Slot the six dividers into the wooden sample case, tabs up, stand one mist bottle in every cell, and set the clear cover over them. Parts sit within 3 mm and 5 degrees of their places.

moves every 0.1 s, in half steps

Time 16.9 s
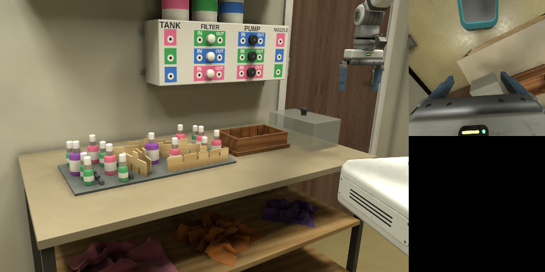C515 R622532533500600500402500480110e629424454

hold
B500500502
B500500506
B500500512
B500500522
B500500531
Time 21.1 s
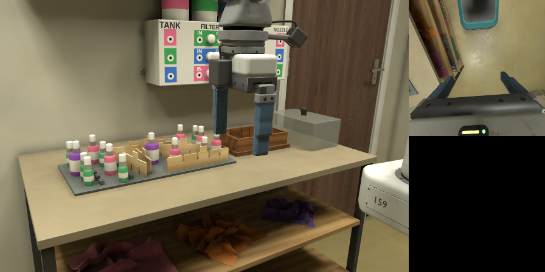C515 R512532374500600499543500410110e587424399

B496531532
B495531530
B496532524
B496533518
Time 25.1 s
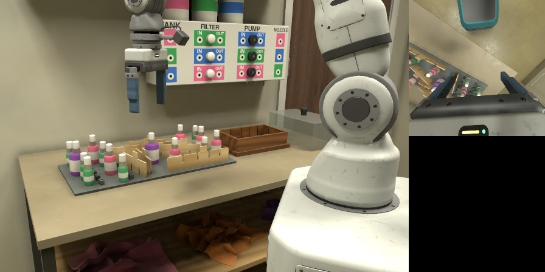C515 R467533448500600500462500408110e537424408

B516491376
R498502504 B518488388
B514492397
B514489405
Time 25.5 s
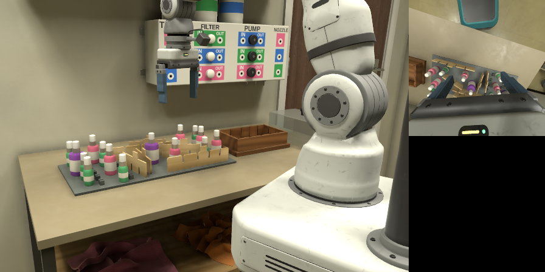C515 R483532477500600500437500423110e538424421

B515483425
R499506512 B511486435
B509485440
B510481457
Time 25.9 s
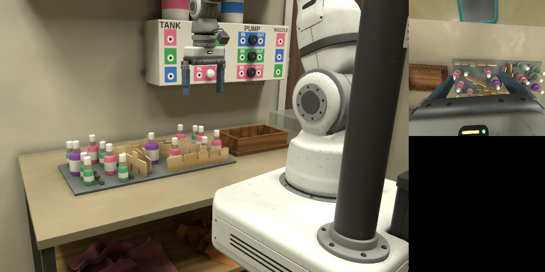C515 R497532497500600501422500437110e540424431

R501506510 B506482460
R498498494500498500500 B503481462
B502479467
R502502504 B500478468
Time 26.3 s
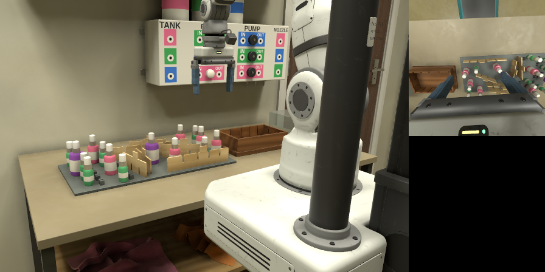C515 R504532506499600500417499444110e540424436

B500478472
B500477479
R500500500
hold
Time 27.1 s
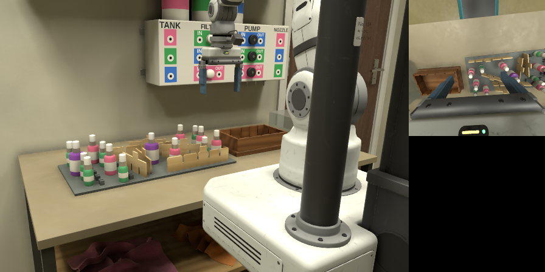C515 R509532509500600500415500448110e542424437

hold
hold
hold
R492522499500500500460 B500500500
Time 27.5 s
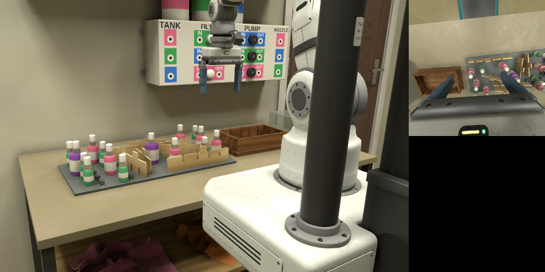C515 R509532509500600500415500448110e542424437

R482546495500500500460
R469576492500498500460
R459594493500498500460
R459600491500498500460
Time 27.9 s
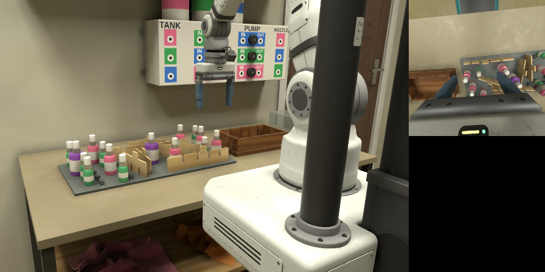C515 R503546507500600500415500447088e536428444

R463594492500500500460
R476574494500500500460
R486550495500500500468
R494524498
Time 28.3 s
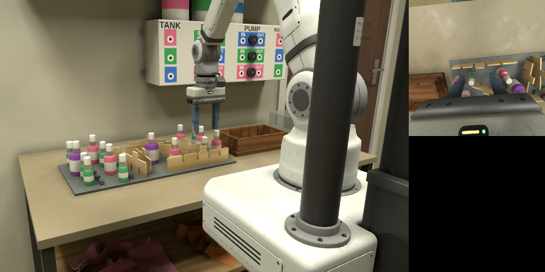C515 R498562506500600499415500447052e529433453

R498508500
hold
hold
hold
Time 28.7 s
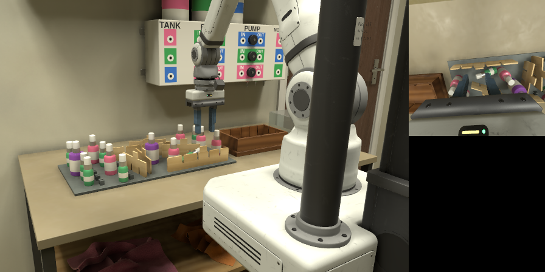C515 R498563506500600500415500447038e528434454

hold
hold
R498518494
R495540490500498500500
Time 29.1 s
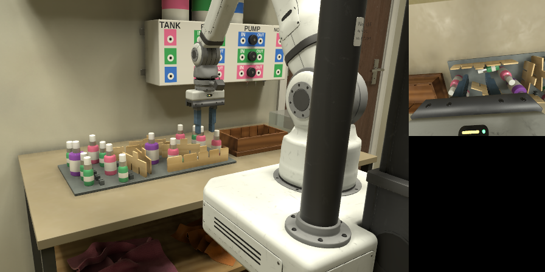C515 R498564506500600500415500447038e528434454

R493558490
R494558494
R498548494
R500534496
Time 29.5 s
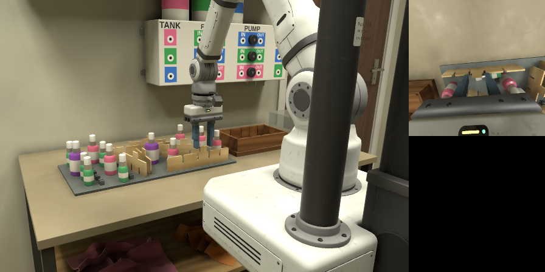C515 R496575504500600499416500447038e524439460

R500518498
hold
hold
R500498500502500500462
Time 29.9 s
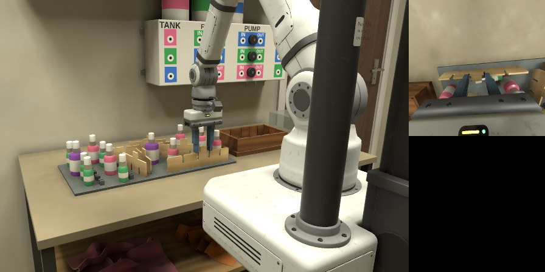C515 R496578504500600500416500447038e523441462

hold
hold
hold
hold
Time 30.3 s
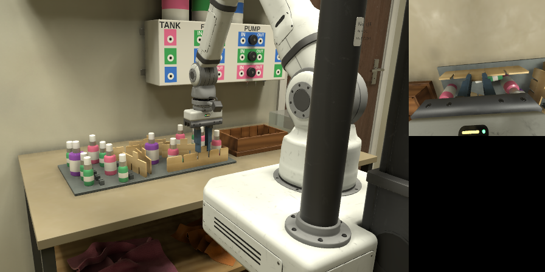C515 R496577504500600500416500446024e523440461

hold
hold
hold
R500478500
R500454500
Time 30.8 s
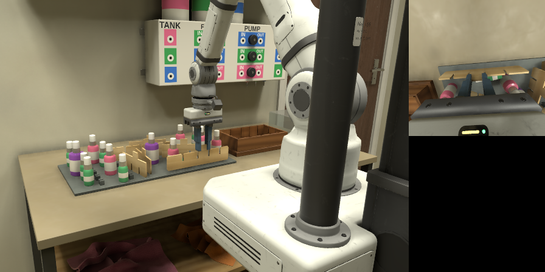C515 R496575504500600500416501447023e523440461

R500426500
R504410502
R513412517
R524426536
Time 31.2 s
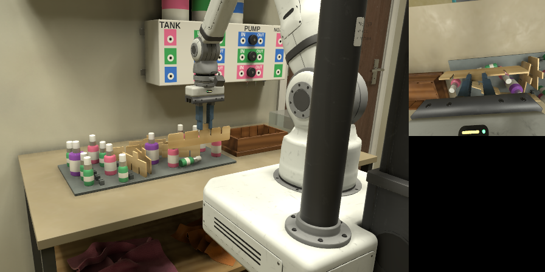C515 R498558506500600501416500446023e529432451

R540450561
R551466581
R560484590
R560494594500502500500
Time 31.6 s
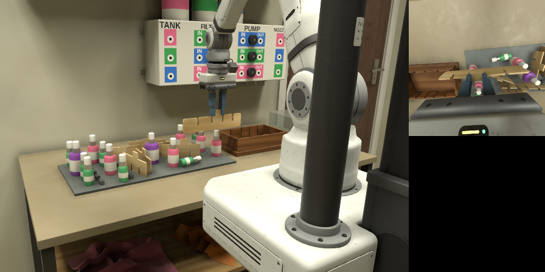C515 R508552522500600500416500446023e535433455

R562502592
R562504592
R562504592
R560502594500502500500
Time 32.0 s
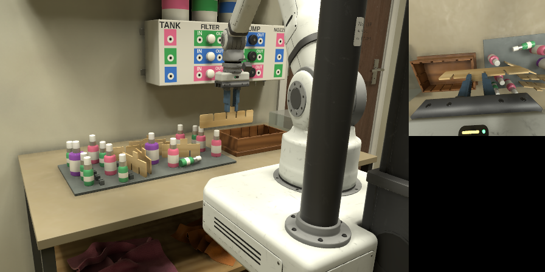C515 R519552539500600500415500447023e539439467

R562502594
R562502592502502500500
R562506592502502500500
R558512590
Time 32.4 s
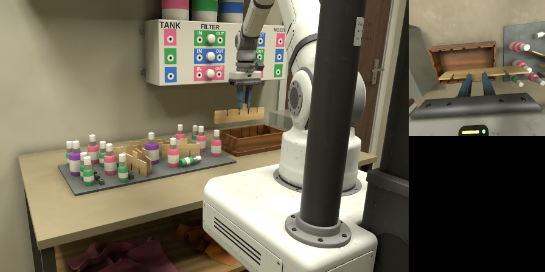C515 R533553561499600500414499448023e544448478

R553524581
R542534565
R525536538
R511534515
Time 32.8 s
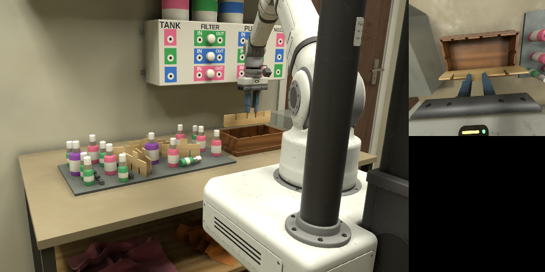C515 R541560572499600500414499448023e548460489

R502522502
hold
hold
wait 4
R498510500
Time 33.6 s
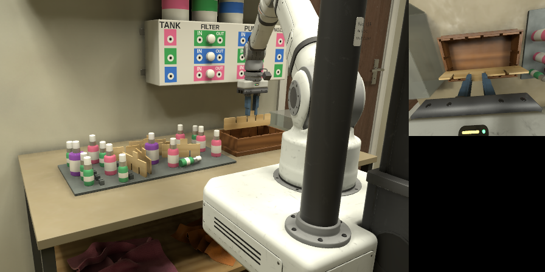C515 R541562572500600500414500448023e548461490

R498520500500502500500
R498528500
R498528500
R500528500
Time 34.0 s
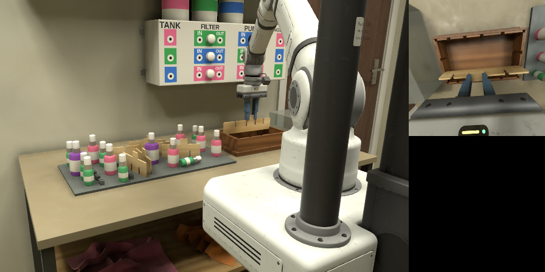C515 R540567572500600500414500449023e548463491

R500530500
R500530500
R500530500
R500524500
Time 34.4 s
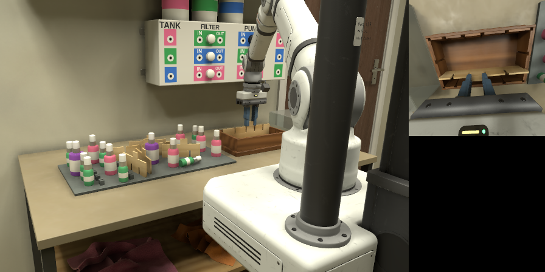C515 R540573572500600500414500449023e548466493

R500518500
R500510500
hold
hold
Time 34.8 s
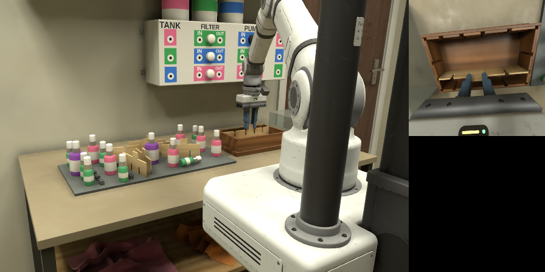C515 R540575572500600500414500449023e548467494

R500502500500500500510
R500502500500500500508
hold
hold
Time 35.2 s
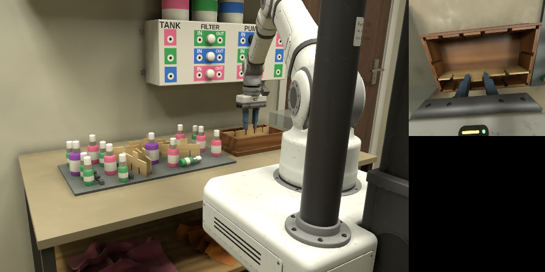C515 R540576572500600500414500449031e548467494

hold
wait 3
R502478500
R500456498500500500507
R487436493
